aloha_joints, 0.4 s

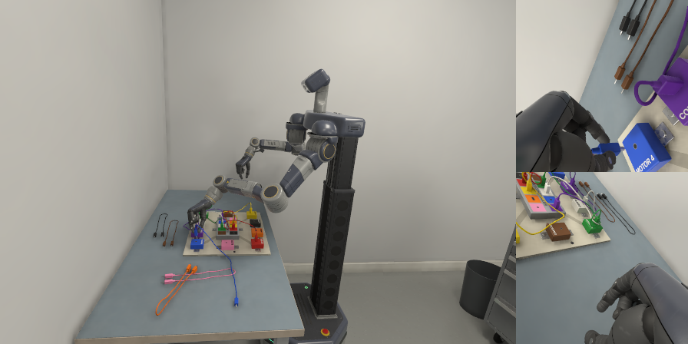R joints 105 64 -92 101 94 -69 -42, 359 -370 964, -8 11 -99, 82 57 0, 13, tips 15 27 124, 15 67 125, 6 44 74, -10 40 66, -21 39 60. L joints 24 53 -80 69 5 -78 39, 610 205 888, -1 53 -85, -100 1 2, 1, tips 15 -36 124, 16 -59 126, 7 -45 63, -10 -43 56, -22 -41 51. Torso joints 652. Base. Camera 499 1340 1485, -13 -95 -27, -99 12 5
[0.422, 0.923, -1.397, 1.200, 0.094, -1.361, 0.674, 0.01, 0.015, -0.036, 0.124, 0.016, -0.059, 0.126, 0.007, -0.045, 0.063, -0.010, -0.043, 0.056, -0.022, -0.041, 0.051, 1.840, 1.125, -1.609, 1.770, 1.648, -1.203, -0.725, 0.14, 0.015, 0.027, 0.124, 0.015, 0.067, 0.125, 0.006, 0.044, 0.074, -0.010, 0.040, 0.066, -0.021, 0.039, 0.060, 0.652, 0.000, 0.000, 0.000]

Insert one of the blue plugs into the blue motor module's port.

[0.441, 0.886, -1.432, 1.207, 0.018, -1.317, 0.727, 0.00, 0.016, -0.044, 0.121, 0.017, -0.050, 0.123, 0.007, -0.045, 0.063, -0.010, -0.043, 0.056, -0.022, -0.042, 0.051, 1.840, 1.125, -1.609, 1.770, 1.648, -1.203, -0.725, 0.14, 0.015, 0.026, 0.124, 0.015, 0.067, 0.125, 0.006, 0.043, 0.074, -0.010, 0.040, 0.066, -0.021, 0.039, 0.059, 0.652, 0.000, 0.000, 0.000]
